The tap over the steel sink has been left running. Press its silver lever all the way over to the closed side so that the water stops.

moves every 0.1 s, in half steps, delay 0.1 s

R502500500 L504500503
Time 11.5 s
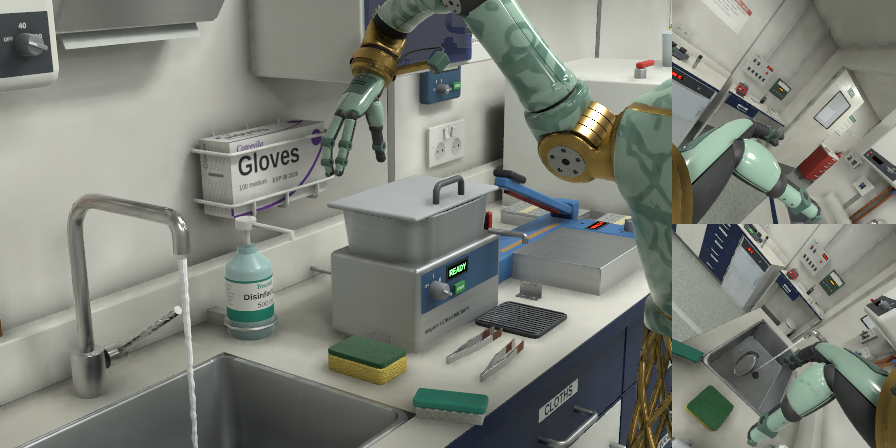C515 R508563554500600500438500422081t513490603i518589604m503590605e541507527 L572544409419504559559495581081t513510603i518411604m503411605e672539421

R494504499500504502500
R480508495497508504500
R461518489497514508500
R442530480496522512500
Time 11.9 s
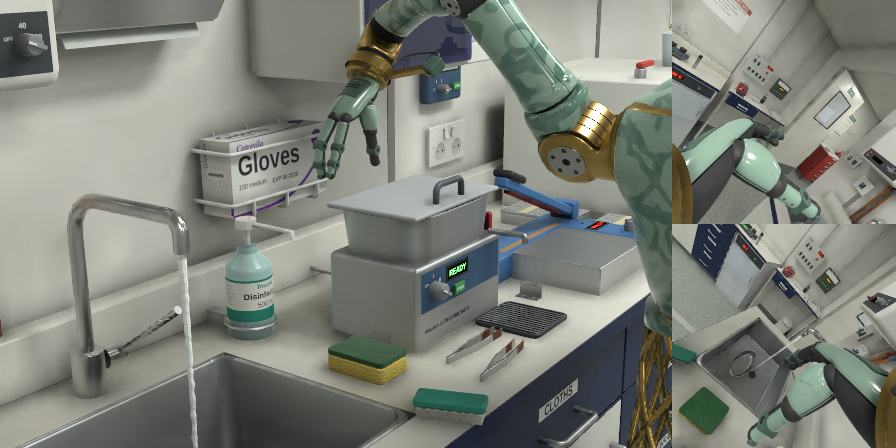C515 R502565552497600499433497426081t513490603i518589604m503590605e539508526 L572544409419505559559495581081t513510603i518411604m503411605e672539421

R435540471494528513500 L502500500
R436546465494530515500
R441550460496532518500
R450554455494532517500
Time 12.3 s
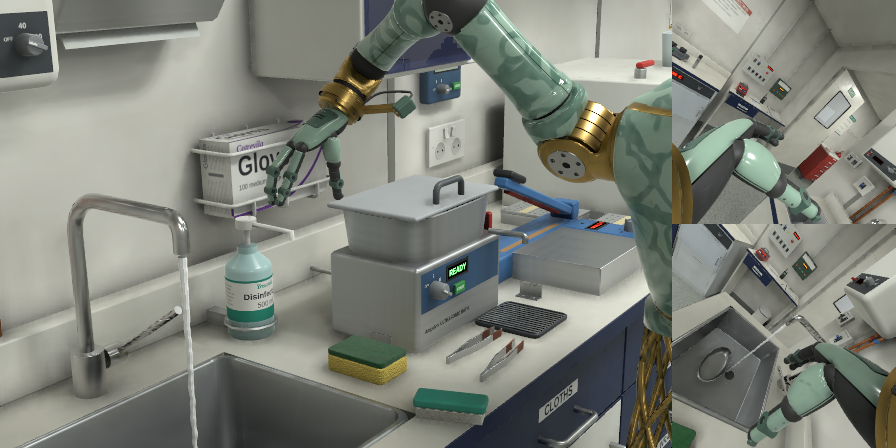C515 R487575544486599497419487443081t513490603i518589604m503590605e535512521 L571544409419505559559495581081t513510603i518411604m503411605e672539421

R460556452494532515500
R466558453494532515500
R472558452494532517500
R478558453494532517500
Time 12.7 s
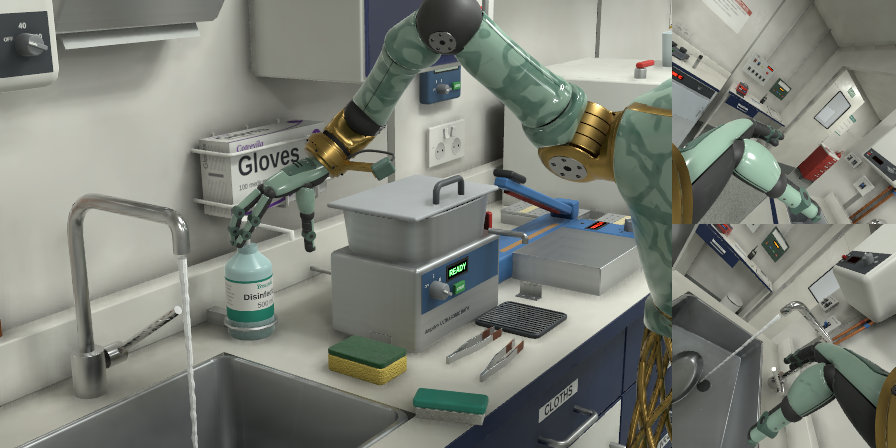C515 R478588533474596497410474465081t513490603i518589604m503590605e533518512 L572544409419505559559495581081t513510603i518411604m503411605e672539422

R484558457494532515500
R485556460494532515500
R487554466494532515500
R486552472494532515500e502568442
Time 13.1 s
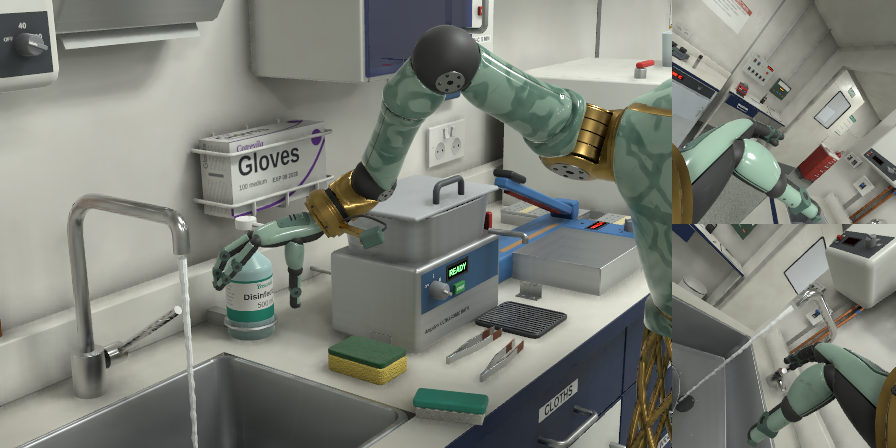C515 R474601524463593501408463489081t513490603i518589604m503590605e531529501 L572544409419505559559495581081t513510603i518411604m503411605e672539422

R479548479494532515500e505572448
R472548486494532515500
R462544497494526513500
R453538508497518510500
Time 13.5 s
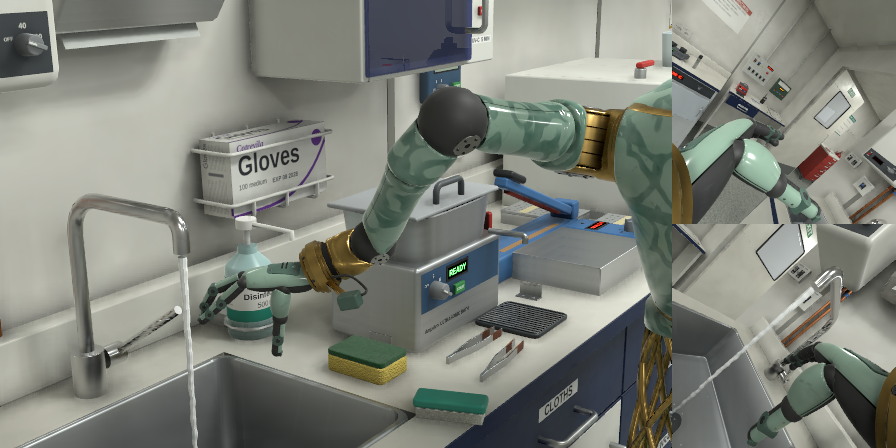C515 R467612521454589507412453511081t513490603i518589604m503590605e531544493 L572544409419504559559495581081t513510603i518411604m503411605e672539422

R449528517497510506500
R450518523
R454504528500500502500
R459490531502500502500
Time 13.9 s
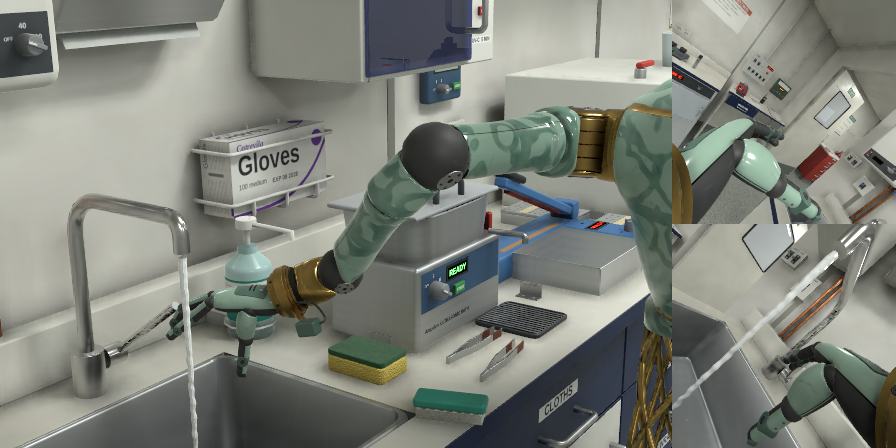C515 R456616525452587508414451516081t513490603i518589604m504589605e526550498 L572544409419504559559495581081t513510603i518411604m503411605e672539422

R465482532501500504500
R468476530
R468472530499500504500
R468470528
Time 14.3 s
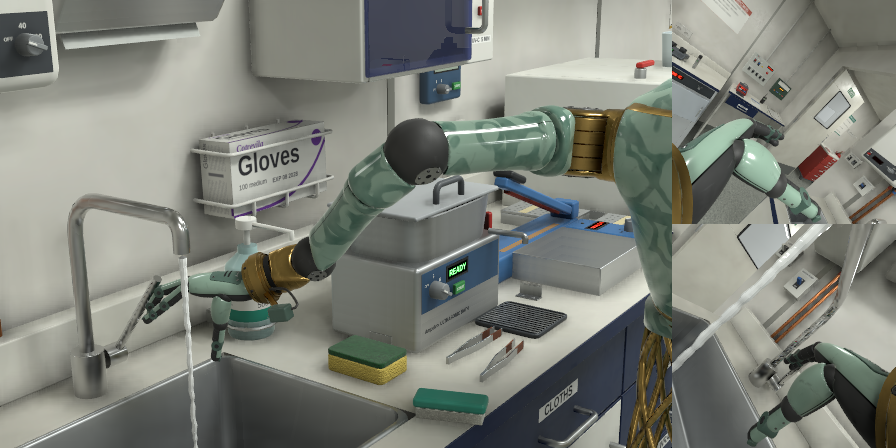C515 R448612531450586509415449515081t513490603i518589604m504589605e522549505 L572544409419504559559495581081t513510603i518411604m503411605e672539422

R470470526501500504500
R470472526501500504500m499501500
R472478526499500504500m499502499
R474482525499500504500
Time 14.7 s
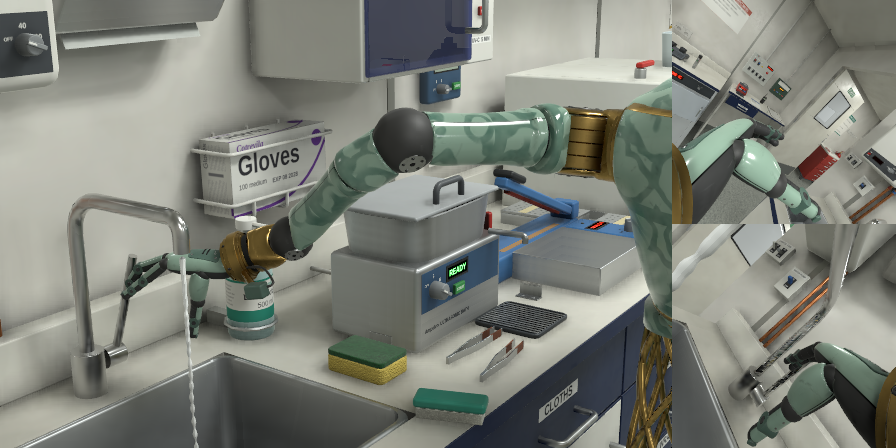C515 R440606537448585509416447515081t513490603i518589604m504589606e520548512 L572544409419505559559495581081t513510603i518411604m503411605e672539422

R477488523
R479492521502500502500m499502500
R483494518m499502500
R490498513500502502500
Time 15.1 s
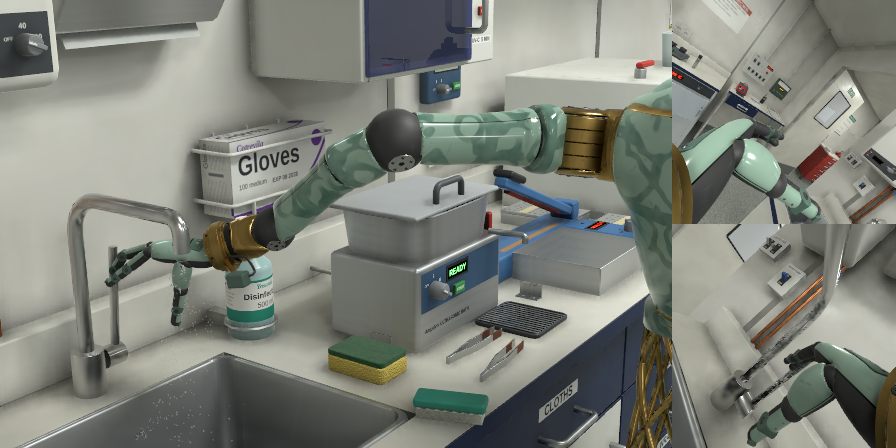C515 R435605541447584509417446514081t513490603i518589604m504588605e518550517 L572544409419504559559495581081t513510603i518411604m503411605e672539422

R497498510m498504500
R499500506
Rm497504499
Rm497503499
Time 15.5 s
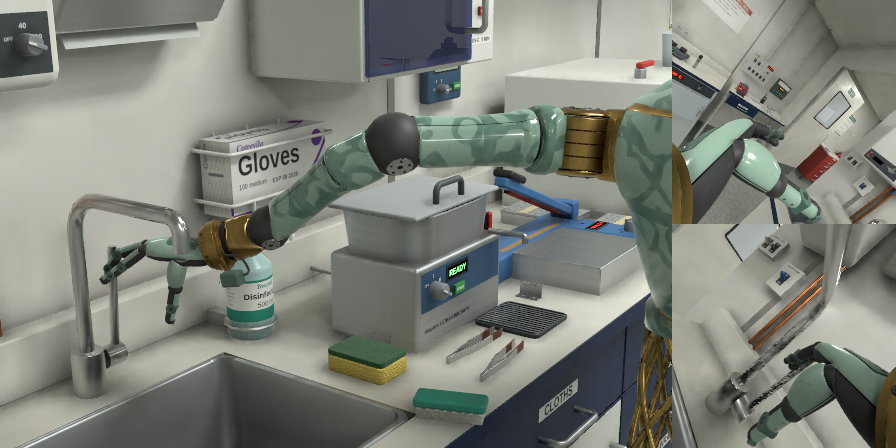C515 R434604541446584510417446514081t513490603i518589604m505590606e518550518 L572544409419504559559495581081t513510603i518411604m503411605e673539422

Rm496502499 L503498505
R512500504
R522500499498500498500
R539496493499500496500m496500500
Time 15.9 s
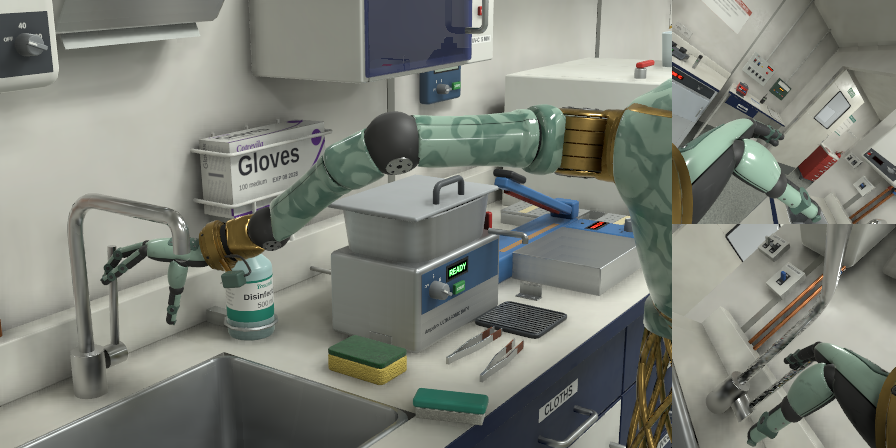C515 R435605541447584509417446514081t513490603i518589604m504593605e518549517 L571544409419505559559495581081t513510603i518411604m503411605e673539422

R562490486499502496500m496498500
R577486482497502494500m498497500e523458451
R581482481497500492500m502498500 L505500497
R581478481499500492500 L503502496
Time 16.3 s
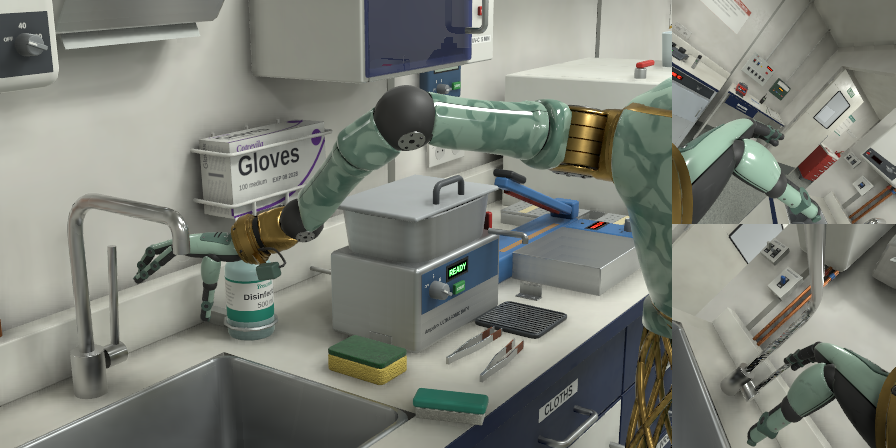C515 R450602538451587508415450515081t513490603i518589604m501591605e523539509 L572544409419504559559496581081t513510603i518411604m503411605e672539422

R581476485499500494500m502499501
R578476491499500494500
R575476498499500494500
R564478501499500494500
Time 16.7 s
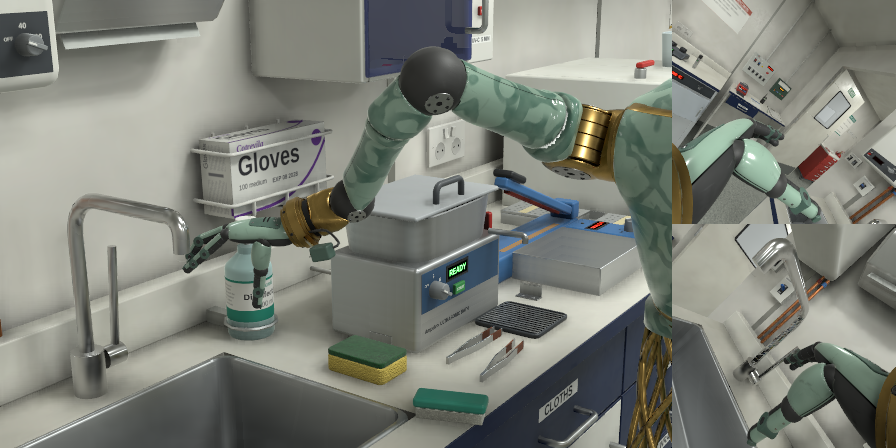C515 R467597535455589508412454516081t513490603i518589604m503590605e529528504 L572544409419504559559495581081t513510603i518411604m503411605e672539422

R546484500
R528490500 L504498503
R512496500
hold
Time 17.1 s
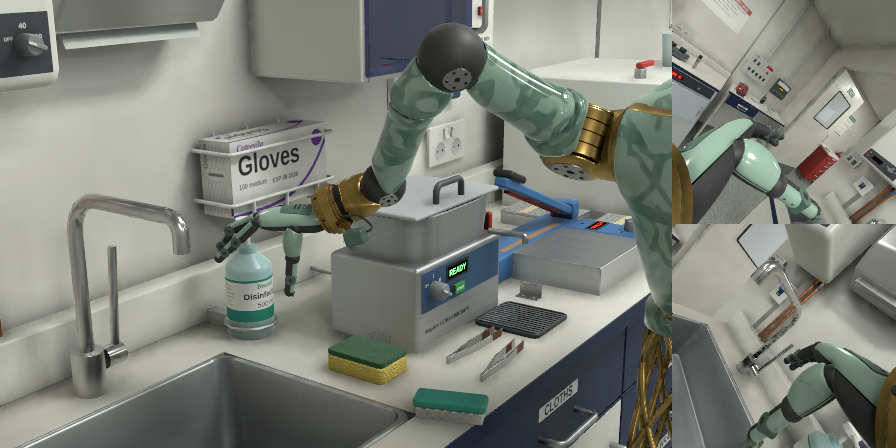C515 R474594535456590508412456516081t513490603i518589604m503590606e532525503 L572544409419504559559496581081t513510603i518411604m503411605e672539422

hold
hold
hold
hold
